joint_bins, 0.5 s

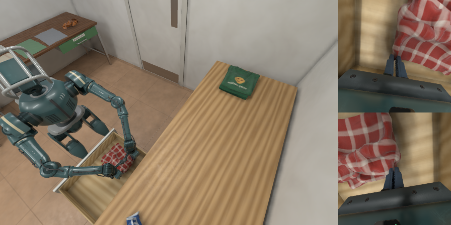R joints 64 13 -88 52 79 -67 -50, 549 -73 716, -1 14 -99, 100 -1 -1, 3. L joints 74 11 -109 51 98 -57 -51, 557 71 716, 1 -14 -99, -100 0 -1, 7. Torso joints 377. Base. Camera 1047 -85 1902, -34 46 -82, 83 55 -4

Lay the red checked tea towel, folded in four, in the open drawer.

124 116 131 100 130 134 112 6 118 114 134 93 132 126 107 18 128 128 128 128
